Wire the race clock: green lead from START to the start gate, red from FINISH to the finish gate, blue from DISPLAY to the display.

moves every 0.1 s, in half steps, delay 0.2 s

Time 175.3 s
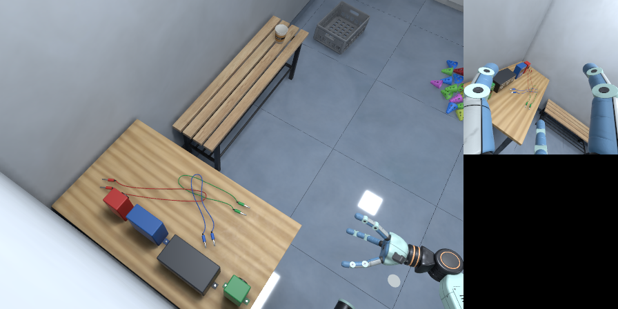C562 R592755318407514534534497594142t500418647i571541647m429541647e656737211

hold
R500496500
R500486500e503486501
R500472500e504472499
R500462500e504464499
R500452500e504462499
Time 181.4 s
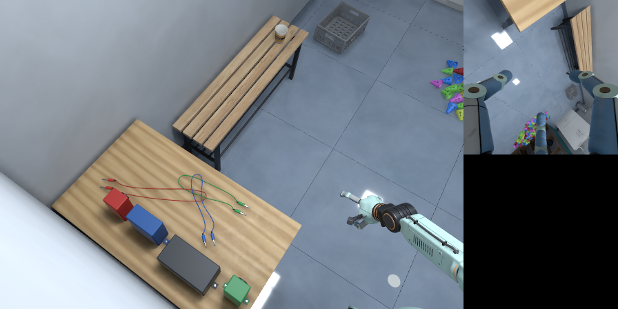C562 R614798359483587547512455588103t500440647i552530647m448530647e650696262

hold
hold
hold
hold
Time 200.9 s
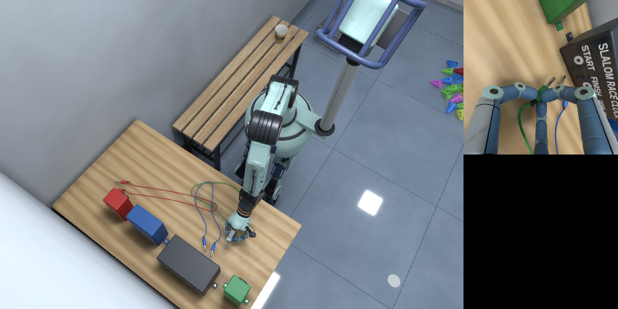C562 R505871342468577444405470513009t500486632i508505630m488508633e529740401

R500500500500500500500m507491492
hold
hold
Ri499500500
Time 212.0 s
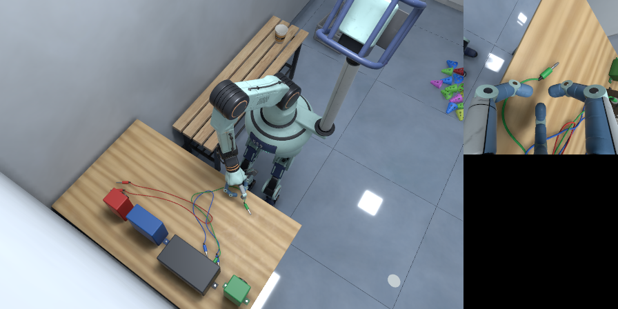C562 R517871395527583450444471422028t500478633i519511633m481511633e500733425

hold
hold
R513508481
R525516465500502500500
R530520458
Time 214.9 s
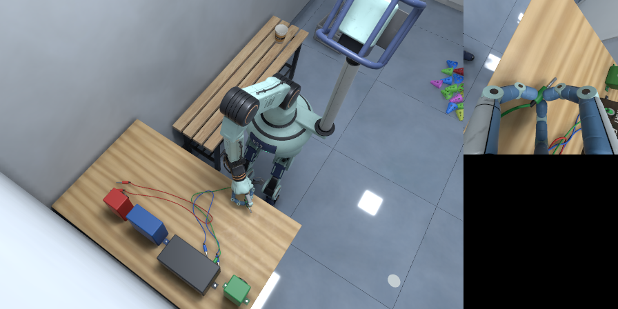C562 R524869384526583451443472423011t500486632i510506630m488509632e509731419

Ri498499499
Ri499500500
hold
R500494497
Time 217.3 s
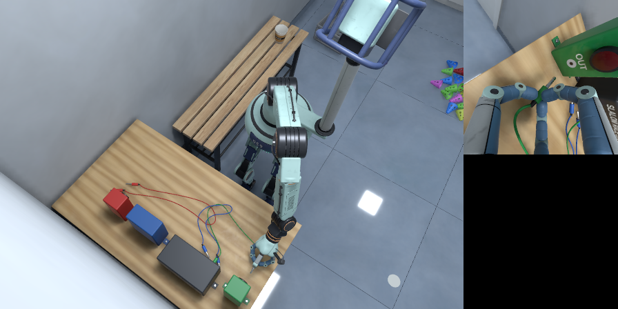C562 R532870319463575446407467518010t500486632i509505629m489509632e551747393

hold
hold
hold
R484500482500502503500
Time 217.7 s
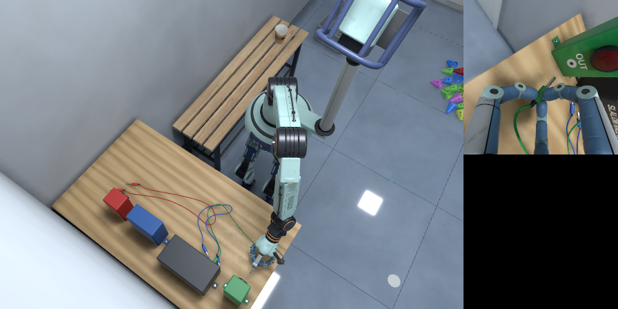C562 R531870319463575445407467518011t500486632i511506631m489509632e550747393

R470498465
R464496457498502504500
R466496460498502504500
R476498468500502503500
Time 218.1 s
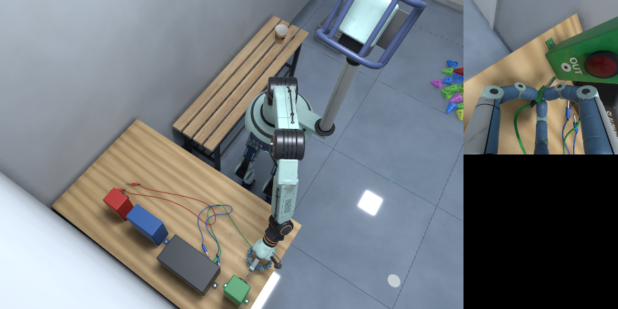C562 R526870313460574446408465519011t500486632i511506631m489509632e548750392

R483498477
R489500484
R492500488
R496500493
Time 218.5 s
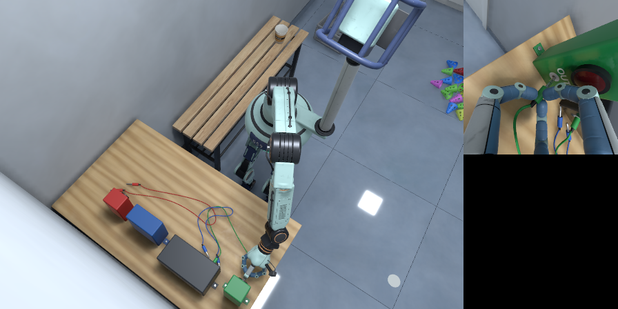C562 R522870308459574446409464520011t500486632i511506631m489509632e546753391

hold
hold
hold
R497498497t500507495i496499498m507490492
R495498491502500499500
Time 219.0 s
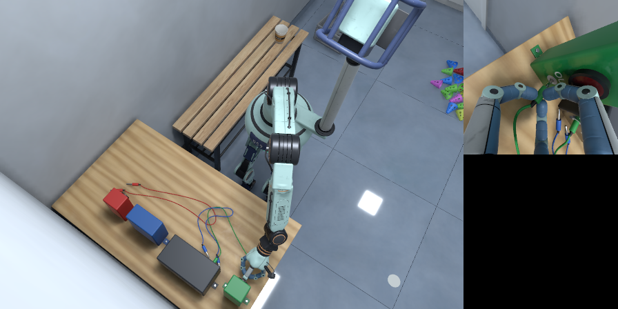C562 R521870307459574446409464520011t500486632i511506631m489509632e546753391

R492498488t500508495m508490492
R491500489498500501500t500509494i496498498m510490491
R489500491489502509500t500510493i496497498m512490490
R489502491479502515500t500511492i496497498m513490489
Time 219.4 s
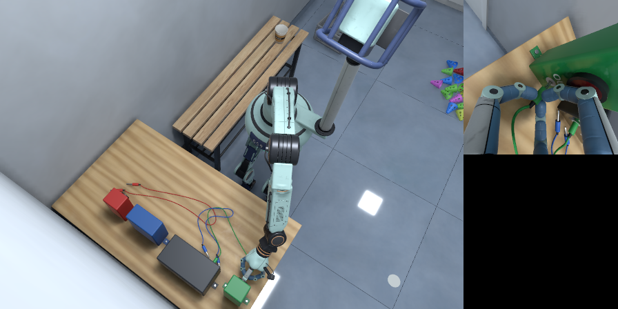C562 R521870306459574446409464520010t500485632i508505629m487507632e546754391

R492502491483500511500i497498499
hold
Ri498499500
hold
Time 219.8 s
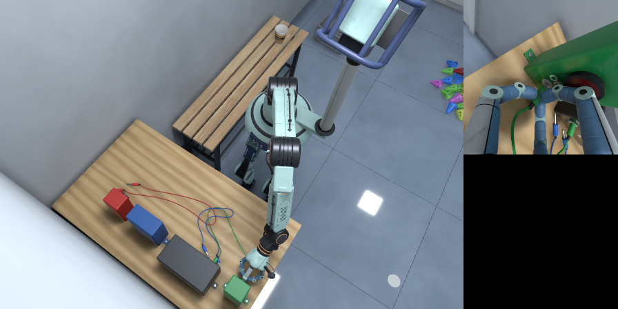C562 R520869305454565439412460524009t500485632i507504628m487507632e547756390

hold
R501500502i499499501m513490488
R504502505
R504504507i502500503m512491490
R505502509t499509493i504502504m510491492
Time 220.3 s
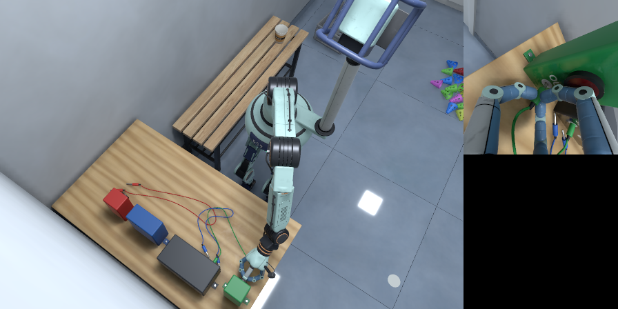C562 R520869305454564439412459524009t500486632i507504628m488507632e547756389

R503500503t499510492i502501503m511490490
R497500497502500499500t499511491i499499500m511489488
R493500492t499510492i499499500m510489490
R494500490t500509493m510490491
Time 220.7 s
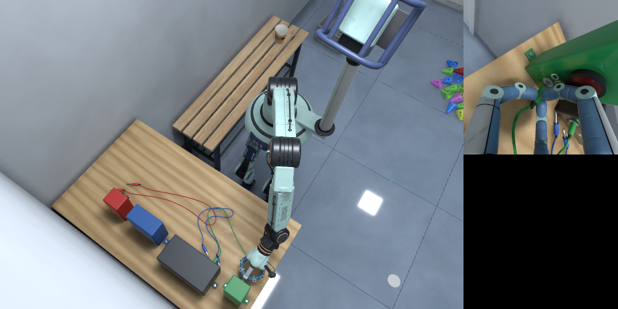C562 R520870305454565440412460524010t500486632i510505631m488508632e547756390

R491500489494500505500i498499500m511489490
R490500488488500508500t499511491i497498499m512489488
R492500488491502505500t499512491m513489488
Rt499512491
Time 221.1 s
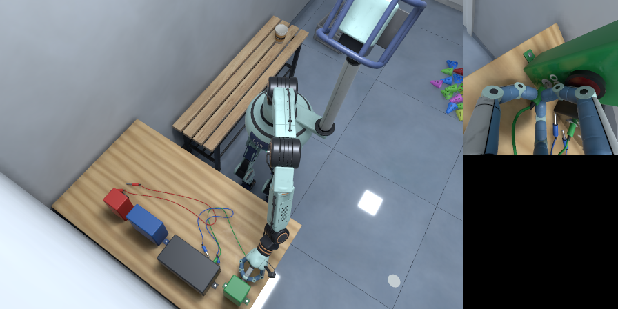C562 R520870304452561437413458525009t500485632i508504630m488507632e547758389

Rt499512491
hold
R499502498
hold
hold
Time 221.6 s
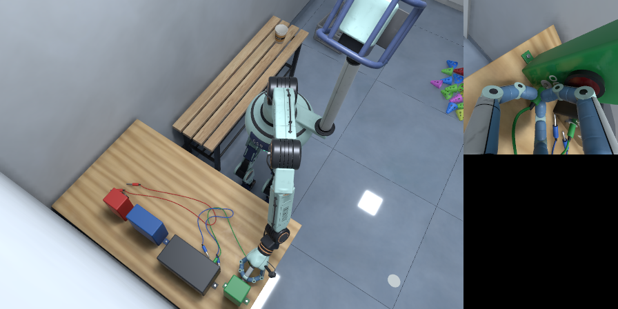C562 R520870304451559436413458527009t500485632i508504630m488507632e548758389

hold
R500500500t499512491i499498500
hold
hold
hold
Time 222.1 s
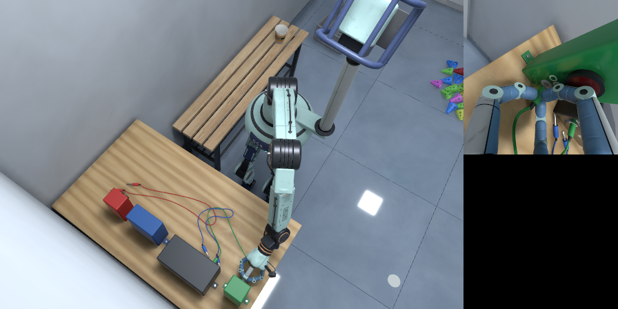C562 R520870304451560436413458527009t500486632i508504630m488507632e548758389

R499500498498500501500t499511491i499498500m512490489
R495500497494500505500t500506496i500499500m506495495
R493500495489498509500t500499500i500501500m500500501
R498502501485498510500t500497500i502501500m498501500
R505504512482498510500
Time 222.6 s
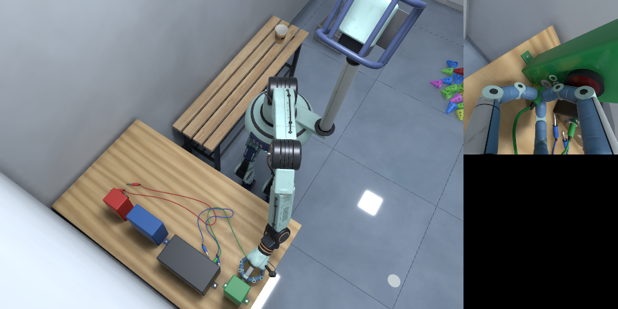C562 R520870304450556434414457528010t500485632i509504630m488508632e548760388

R511506519484498511500i502501500
R513504521484496511500
R514504520482496510500
R513504518484496509500t500501500i503502501
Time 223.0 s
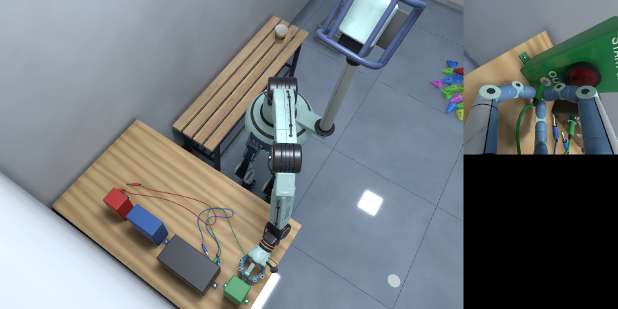C562 R521870307448544427417454532014t500482632i510505630m486508632e550764387

R508502512491498505500i503502502m499500501
R502500506497500503500t500501500i503502502
Rt500501501i502502502
Rt500506500i497499501m504498500
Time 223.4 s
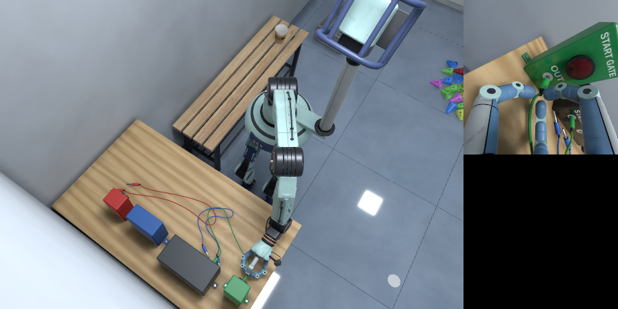C562 R523870310448535422418453534016t500483632i513507631m486508632e551767386

hold
Rt500506499i496498500m504497500
Rt500505500i496497500m504497500
Rt500505500i496498500m504497500
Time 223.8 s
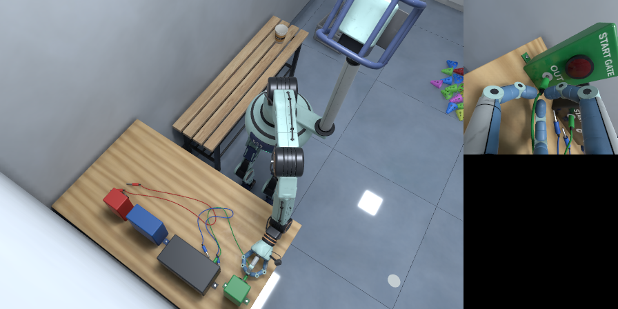C562 R523870310447534422419453534011t500487633i511507633m488507633e552767386

Rt500500499i496498500m505498500
Ri496498500m505498500
Rt500498500i496497500m505498500
Ri500500499m505497500
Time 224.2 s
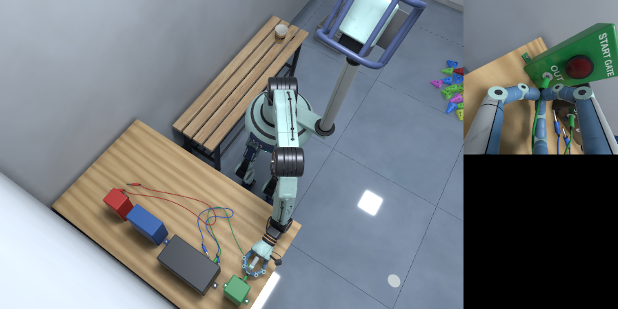C562 R524870310447534422419453534003t500488633i508504633m493504633e552767386

Rt500505497i494497495m506497495
Rt500510494i488494490m511494489
Rt500513492i484492487m515492485
Rt500508495i489495492m511494490
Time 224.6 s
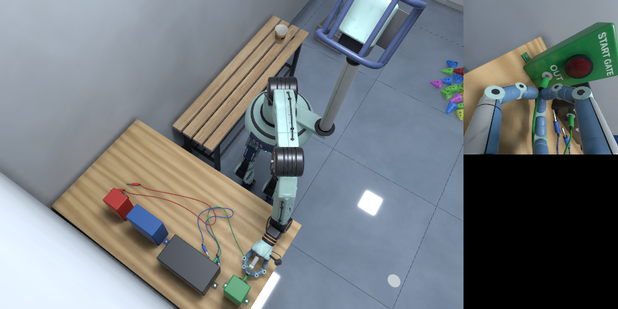C562 R523870310447534422419453534002t500488633i507503633m494503634e551767386

R498500494t500504497i492497495m508497493
R492502488t500505497i491496495m509496493
R489500484
R485500479t500506496i490495494m511496492
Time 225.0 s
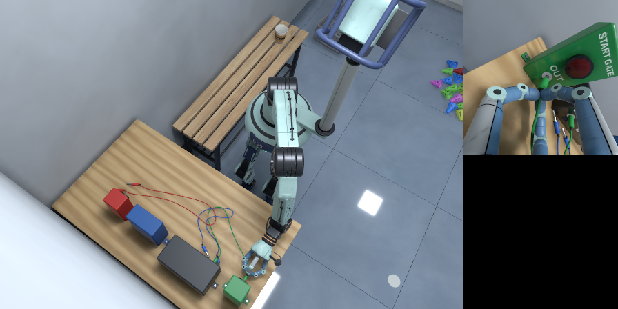C562 R523870310447534422419453534001t500489632i507503632m493502633e551767386

R482500473t500507496i489495493m512495491
R481502472t500509495i488494492m514494490
R485502479t500510494i487493490m515494488
R487500482i485492489m516493487
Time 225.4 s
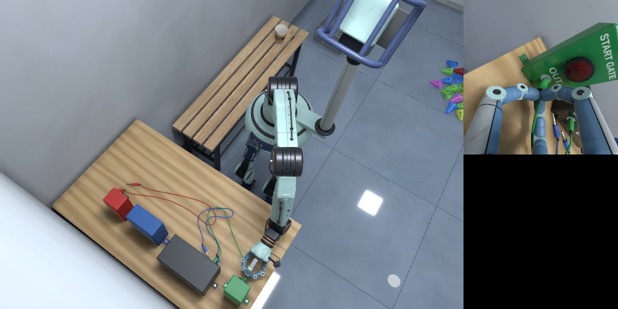C562 R521870307447534422419453534001t500489632i507503632m493502633e550768386

R486502480
R487502482m516493488
R492502488t500511494
R496502495
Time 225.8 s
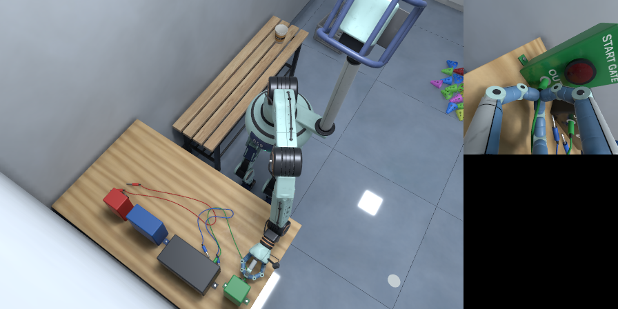C562 R521870307448534422419453534001t500489631i507503631m493502632e550768386

R500502500
R503502503
Rm516493487
hold
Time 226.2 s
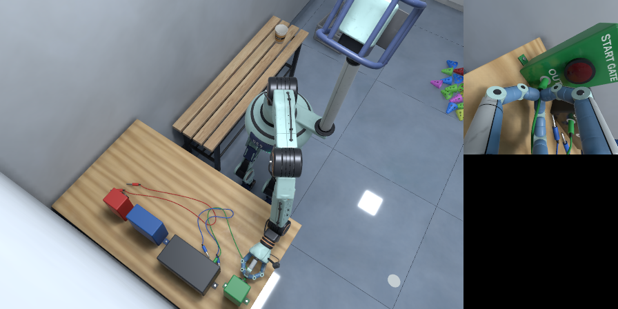C562 R521870307447534422419453535000t500490632i507503632m493502633e550768386

Rm516492486
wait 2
Rt500506495i490495492m510495490
Rt500498498i501501497m499502496
Rt500493500i508505500m492506499
Rt500492501i510506501m490507500
Rt500493501
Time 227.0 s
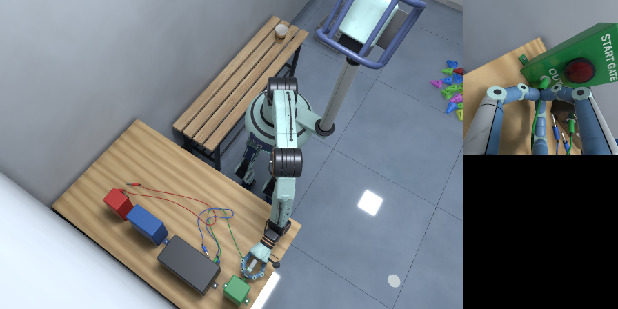C562 R522870307447534422419453534002t500488631i507504631m493503632e550768386

Rt500497501i504502501
Rt500499500m499501500
Rt500499500i501501500m498501500
R501500504
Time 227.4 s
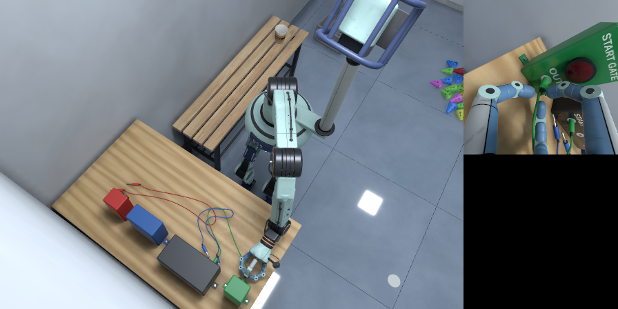C562 R522870307447534422419453534021t500481633i516509633m484510633e550768386

R504498507t500497500i503502500m497501500
R508496509m498501500
R509494516
R501486526507502499500
R490480535516506500500
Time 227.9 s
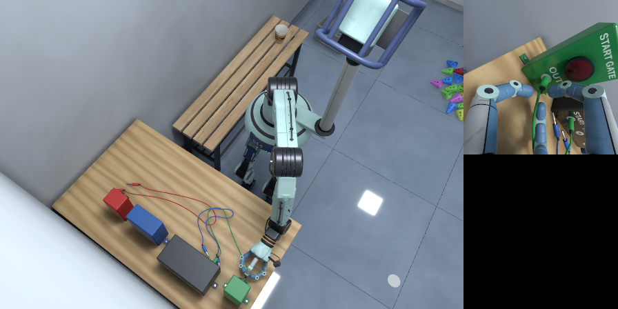C562 R523870309447534422419453534027t500478633i518511633m482511633e551766386

R468478551523512499500
R445480565526518496500
R427482575527522495500
R416486580526524494500
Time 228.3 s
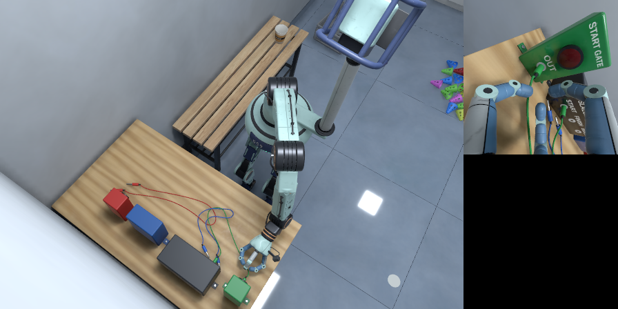C562 R518866319443544430420449533028t500478633i519511633m481511633e548755390

R409488581523526493500
R406492581520528493500
R406494578516528491500
R405494576513528491500
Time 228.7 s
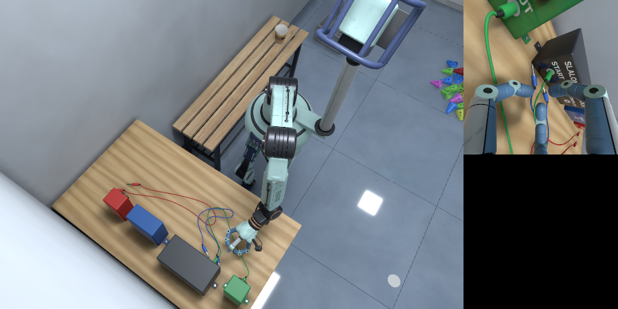C562 R499863337435558451424446537028t500478633i519511633m481511633e538745396

R402498576513528491500
R403498575511528491500
R404498572508528491500
R402500573505528490500
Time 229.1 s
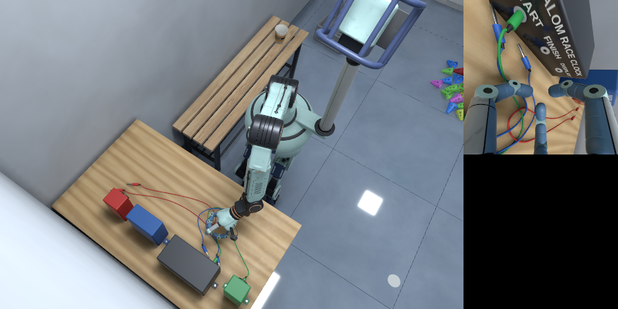C562 R477863354431566471430447547028t500478633i519511633m481511633e525740402

R401502575502528490500
R401502575501528492500
R402502573499528493500
R401504572498528491500
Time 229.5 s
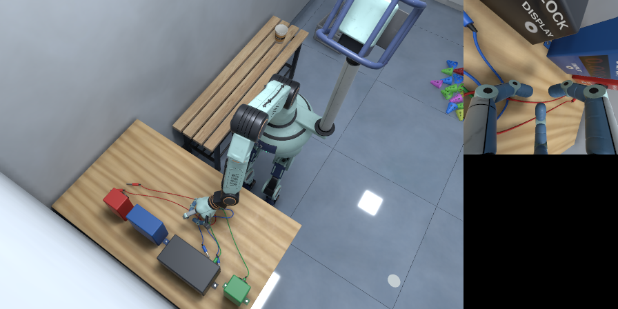C562 R455863371432572488437451560028t500478633i519511633m481511633e512739410

R401506572495526491500
R399508573493526492500
R401510572491526492500
R402510570489524491500
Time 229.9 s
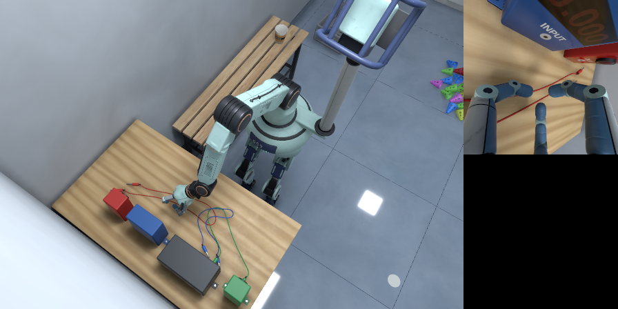C562 R433865388436577500448456573028t500478633i519511633m481511633e499741419

R407512567487520490500
R419516556485516492500
R439520542488512495500
R460520527492508497500
